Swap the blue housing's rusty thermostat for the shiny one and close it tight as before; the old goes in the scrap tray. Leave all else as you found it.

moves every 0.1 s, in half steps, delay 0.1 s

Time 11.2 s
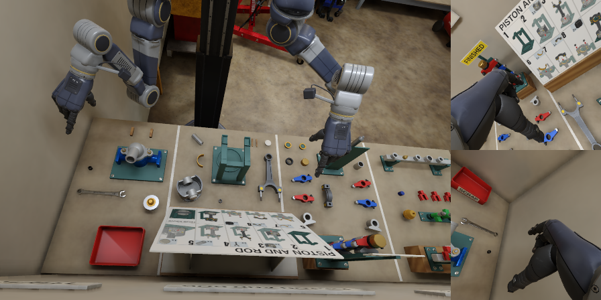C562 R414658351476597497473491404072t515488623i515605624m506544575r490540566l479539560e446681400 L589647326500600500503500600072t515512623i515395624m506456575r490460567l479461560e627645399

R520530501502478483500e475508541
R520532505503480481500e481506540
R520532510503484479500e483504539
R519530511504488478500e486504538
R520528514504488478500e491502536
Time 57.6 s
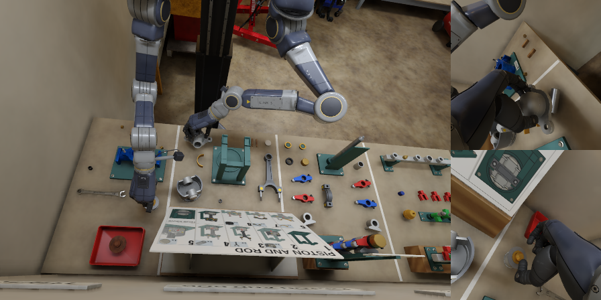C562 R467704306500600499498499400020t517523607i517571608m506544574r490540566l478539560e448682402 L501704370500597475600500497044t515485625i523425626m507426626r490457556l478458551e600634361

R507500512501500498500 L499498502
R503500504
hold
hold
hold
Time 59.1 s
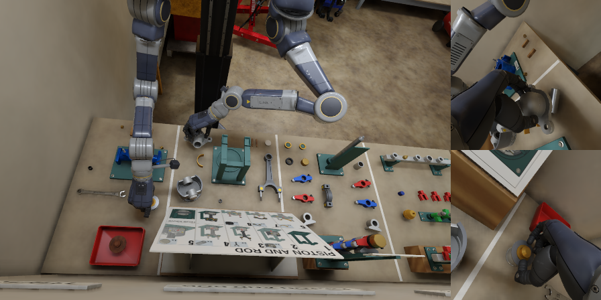C562 R462716303500600500498500400020t517523607i517571608m506544574r490540566l478539560e448682404 L501704370500597474600500498044t515485625i523425626m507426626r490457556l478458551e600634361

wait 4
R500498500
Ri499500500
hold
hold
Rt501505500i501495500
hold
R501500503t500504500i501495500
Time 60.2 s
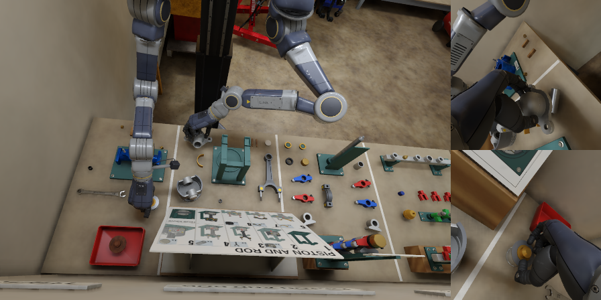C562 R462716302500600500498500400019t517524607i517570608m506544574r490540566l478539560e448682404 L501704370500597474600500498044t515485625i523425626m507426626r490457556l478458551e600634361

Rt500502500i501495500
Ri500495500
Rt499497500i500495500 Li499517496m499515495
Rt500499500i500499500
Rt500503499i500498499m500500499r500500499l500500499
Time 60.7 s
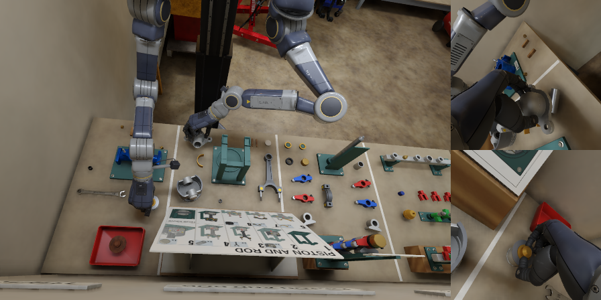C562 R463717303500600500498500400011t517527607i518562608m506544574r490540566l478539560e448682404 L501704370500597474600500498044t515485625i524425626m507426626r490457556l478458551e600634361

Rt501507497i501496497m500500497r500500497l501500497
Rt500508497i501494497
R499488502t500506498m500500497r500500497l501501497
R499470502t500507498i501491497m500500497r500500497
R499448502m500500497l500500498
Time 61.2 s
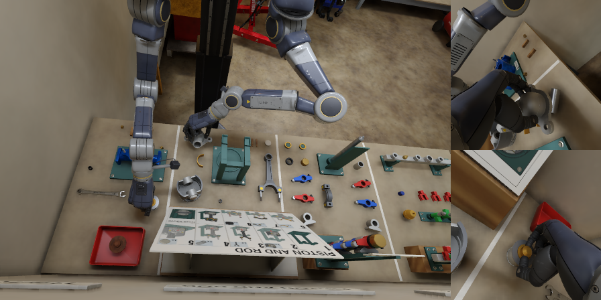C562 R462716303500600500498500400009t517529606i518562607m506544571r490540563l479539556e448682404 L501704370500597475600500498044t515485625i525426626m506426626r490457556l478458551e600634361

R501432503t500505498i501492497m500500497r500500497l500500498
R498420508t500502498i501495497m500500497l500500498
R496412518t500503498i501494497m500500497r500501497l500501498
R486426538t500504497i501493496m500500497l500501498
R474456567t500505497i501492496m500500497l500501498
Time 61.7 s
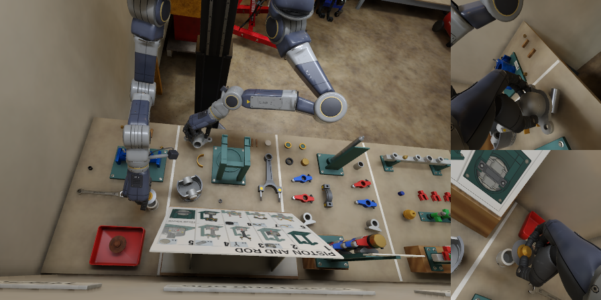C562 R462697304500600500498500400008t518530607i518562608m507544566r490540559l479540553e447680399 L501704370500597475600500498044t515485625i525426626m506426626r490457556l478458551e600634361

R463480589i502491495m500501498r500501499
R461494599t500506497l500501499
R460500601i502491496m500501499r500501499
R460500601r499501499
R462502595r499501499
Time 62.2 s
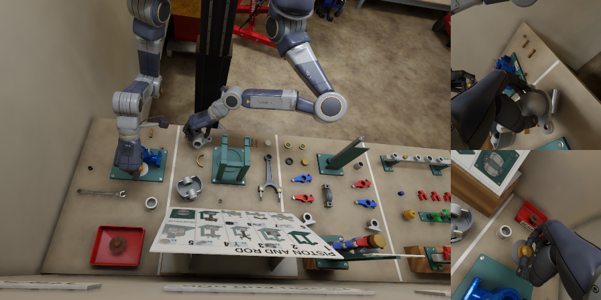C562 R453691327500600499498499400009t518530607i518562608m507545563r490541557l478542551e451686416 L501704370500597475600500497044t515485625i525426626m506426626r490457556l478458551e600634361

R466504583
R475514564
R486528538
R494528517
R497514505
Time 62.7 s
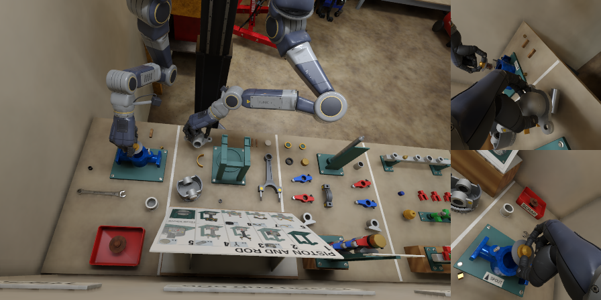C562 R445694346500600499498499400009t518530607i518562608m507545562r490542556l478542551e462686433 L501704370500597474600500497044t515485625i525426626m506426626r490457556l478458551e600634361

hold
hold
hold
R501510503
R501524503501500498500
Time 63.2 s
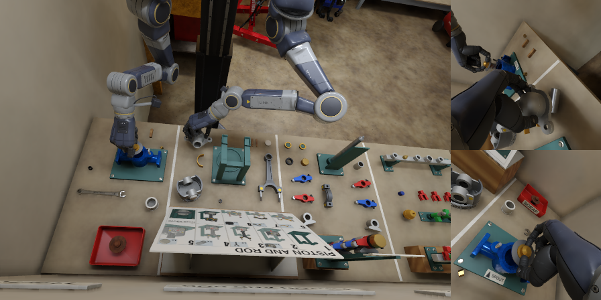C562 R445696347500600500498500400009t518530607i518562608m507545562r490542556l478542551e463686434 L501704370500597474600500498044t515485625i525426626m506426626r490457556l478458551e600634361

R501532503
R499532502
R499530502
R501528503
R501522503
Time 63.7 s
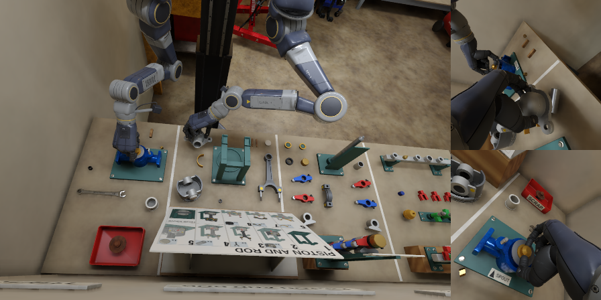C562 R445705347501600501498501400009t518530607i518562608m507545562r490542556l478542551e466686438 L501704370500597475600500498044t515485625i525426626m506426626r490457556l478458551e600634361

R501514503
R501506503
hold
hold
Rt500503499i500495498
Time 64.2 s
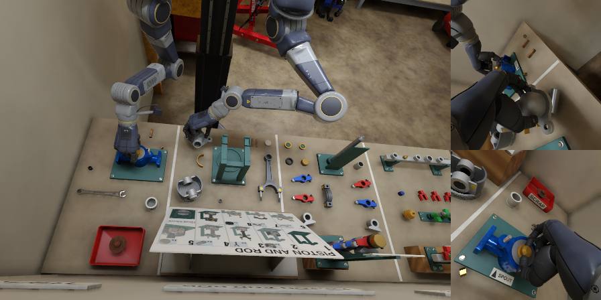C562 R445708347500600500498500400009t518530607i518562608m507545562r490542556l478542551e467685440 L501704370500597474600500498044t515485625i525426626m506426626r490457556l478458551e600634361

Rt500501500i500499500
Rt500498500i500501500 Lt503470493i497516496
Rt500497500i500503500
Rt500496500i500504500
Rt499492500i499509500m500499503r500499502l500499501
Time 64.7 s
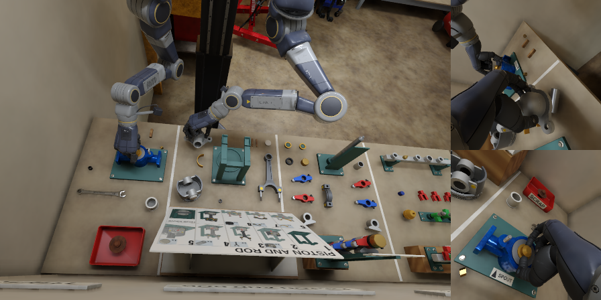C562 R445708347500600500498500400012t518528607i518564607m507545562r490542556l478542551e467685440 L501704370500597475600500498044t516485625i524425626m506426625r490457556l478458551e600634361

Rt499492500i499509500m500499506r501497503l501498505
Rt499493500i499508500r500499506l500499503
Ri498505501m500500506r500500504l501499505
Rt500501500i499502501m500500507r500500507l501499505
Rt500505499i500495499m500500504r500500504l501499504
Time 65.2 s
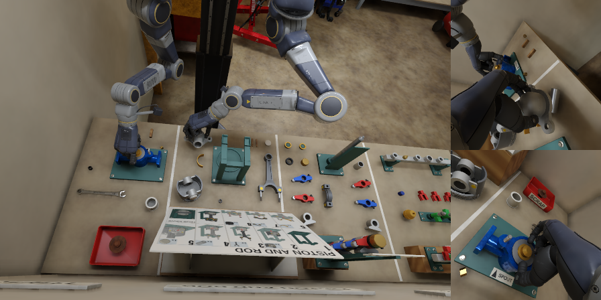C562 R445708347500600500498500400024t517520606i517573607m507544572r490540563l479540557e467685440 L501704370500597474600500498044t516485625i524425626m506427625r490457556l478458551e600634361

Rt501512497i502489497m500500499r500501499l500500499
Rt501516495i502485494m500500497r500500497l500500497
Rt500498501i499503502m500500502r500500502l500500501
Rt499492503i498508504m500500502r500500502l500500502 Lt501470493
Rt499491503i498509504m500500502r500500502e509500495
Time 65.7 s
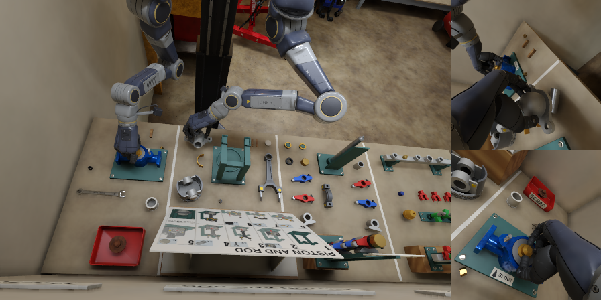C562 R445708347501600500498500400012t517528605i518566606m507544573r490540564l479539558e467685440 L501704370500597474600500498044t516485625i524425626m506427625r490457556l478458551e600634361

Rt500496501m500500501r500500501l500500501
R499500502t500499500i499504501
R500486500
R499466502t500501500
R490454515498496504500i500499500
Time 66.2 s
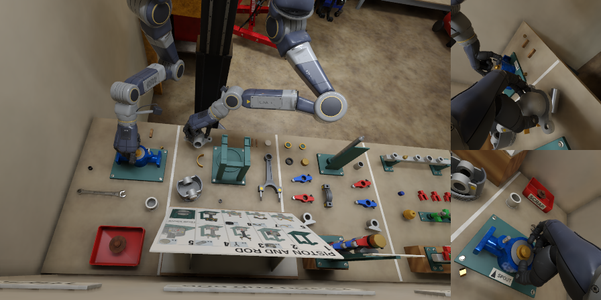C562 R445706347500600500498500400022t516522607i516573608m507544574r490540566l478539559e468685439 L501704370500597475600500498044t516485625i524425626m506427625r490457556l478458551e600634361

R481456533498494508500
R467474553497490514500i500498500e534494512
R454492571497486519500
R448502584498484521500
R446506587498484523500
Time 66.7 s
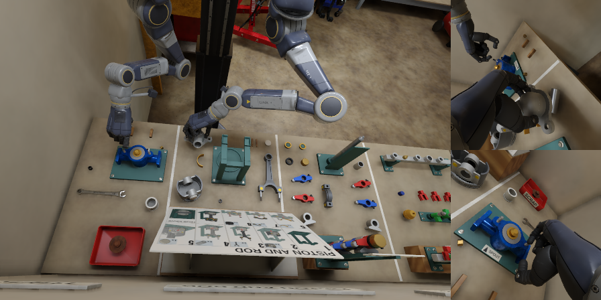C562 R436698360488599498507498400020t517523607i517571608m507544574r490540566l478539559e474684441 L501704370500597475600500498044t516485625i524425626m506427625r490457556l478458551e600634361

R445520585497482525500 L490488497t500470492
R447538581498480528500e565470512 L477474493
R456560567497482525500e561470508 L461456485
R466578552498484523500e547474503 L444442477
R476574535499488520500e530482502 L433442474
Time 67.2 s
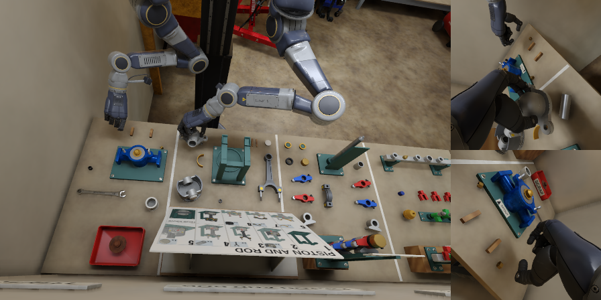C562 R421711381465593490525499403020t517523607i517571608m507544574r490540566l478539559e495675446 L493695366500597475600500498044t514485624i524426626m506426626r490457556l478458551e591627356

R488556521498492513500e517490502 L425448472
R495530511499494506500e505496503 L419460469
L415470469499500502500
R499500502 L414482467e421490488
L414490467e421492493
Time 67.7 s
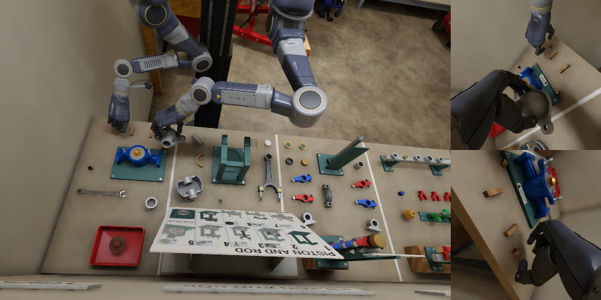C562 R419719384460591488529500404020t517523607i517571608m507544574r490540566l478539559e497674446 L472686359500597475600500497044t514485624i524426626m506426626r490457556l478458551e575621350

L414494467e419494498
L414496467e420500503
L426498470e432504507
L441504475t503470493m500515494e442508509
L463516484e463514508
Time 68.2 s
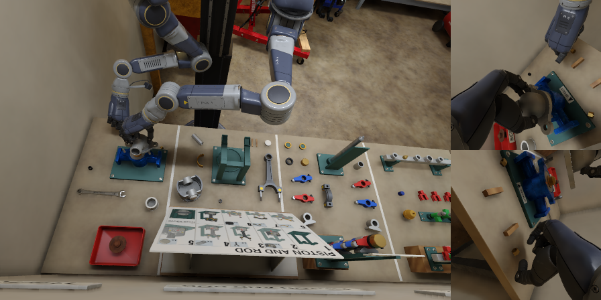C562 R418719384460591488529500404020t517523607i517571608m507544574r490540566l478539559e497674446 L449685349500597475600500497044t514485624i524426626m506426625r490457556l478458551e553620350

L485526495e481520506
L498520499e496514503
L502506501e497504501
hold
hold
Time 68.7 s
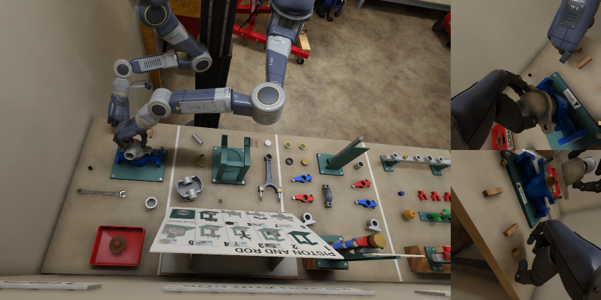C562 R418719384460591488529500404020t517523607i517571608m507544574r490540566l478539559e497674446 L445690347499597474600500497044t515485624i524426625m506427625r490457556l478458551e547623351

hold
hold
hold
L505496503
hold
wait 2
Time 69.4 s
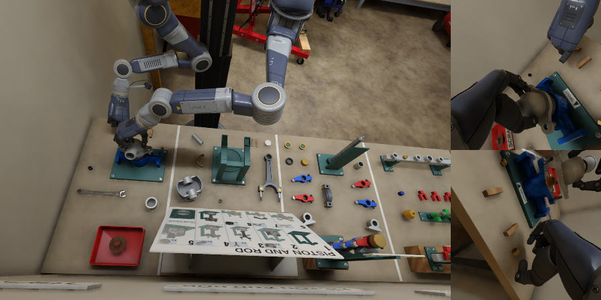C562 R418719384460591488529500404020t517523607i517571608m507544574r490540566l478539559e497674446 L446690347499597474600500497044t515485624i524426625m506427625r490457556l478458551e548623351

L499502502500502500500
L499508502500506500500
L499512502
L501514503
L503516504
L503516504
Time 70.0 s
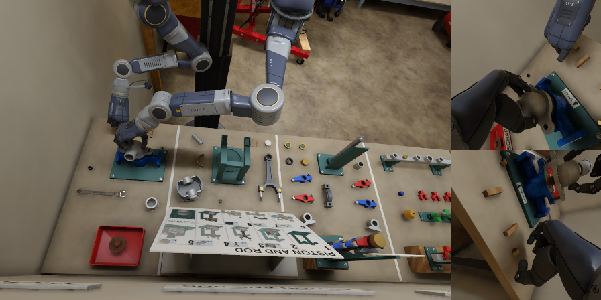C562 R418719384460591488529500404020t517523607i517571608m507544574r490540566l478539559e497674446 L445693347499597475600500495044t515485624i524426625m506427625r490457556l478458551e547625352

L501516503
L501514503
L503506504
L503500504
hold
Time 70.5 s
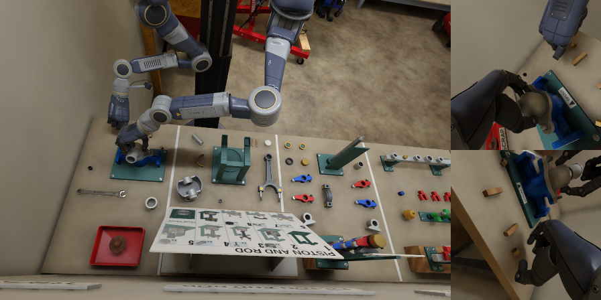C562 R418719384460591488529500404020t517523607i517571608m507544574r490540566l478539559e497674446 L445697348499597475600500495044t515485624i524426625m506427625r490457556l478458551e547628352

hold
L502500501t500484498i499508499m500507498
Lt500501500i500501500m500501500
Lt500501500i500498500m500499500
Lt500502500i500497500m500497500
Lt500503500i500496500m500496500
Lt500506500i500493500m500491500r500501502l500501501
Lt500507500i500490500m500489500r500504504l501503503
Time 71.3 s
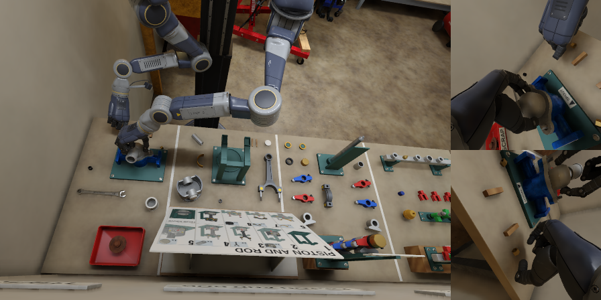C562 R418719384460591488529500404020t517523607i517571608m507544574r490540566l478539559e497674446 L445697347499597475600500495051t515489625i524423626m506424625r490457556l478458551e547628352

Lt500505500r500501505l500501504
Lt500501500r500501503l500501503
Lr500499504l501500505
L501488503r500500504
L503468504l501500504e503478495
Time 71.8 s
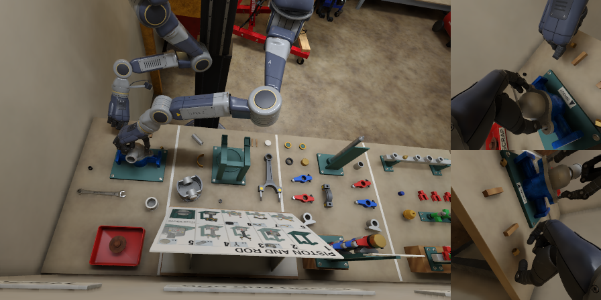C562 R418719384460591488529500404020t517523607i517571608m507544574r490540566l478539559e497674446 L445697347499597475600500495067t515494625i524413626m506413625r490459561l478461556e547628352

L505452504r500500502l500500502e508470493
L510442512498500499500e511464492
L521448526493500501500r500501501
L536466544488502501500r500501501
L542482552488502501500
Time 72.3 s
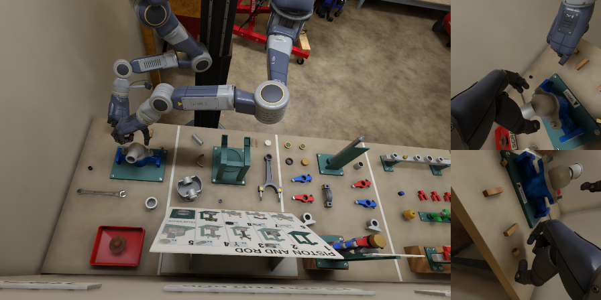C562 R418719384460591488529500404020t517523607i517571608m507544574r490540566l478539559e497674446 L447685350498596472600500495067t515494625i524413626m506413625r490459565l479461559e550620351

L534490544490502502500
L522494528493502501500
L511498514
hold
hold
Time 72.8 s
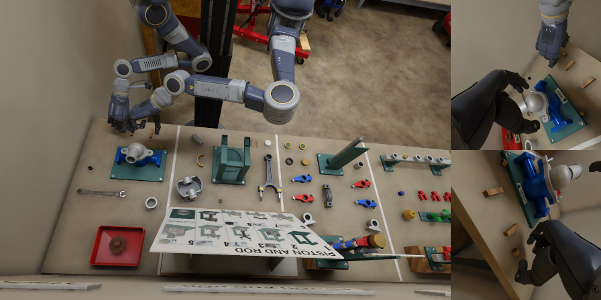C562 R418719384460591488529500404020t517523607i517571608m507544574r490540566l478539559e497674446 L454682359496593465600501493067t515494625i524413626m506413625r490460566l479461559e555619350

hold
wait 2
Lt500502500i498497500m500505499
Lt500507500i496491500m499521491
Lt500513499i493486499m499536473
Lt500515498i493486498m500535460
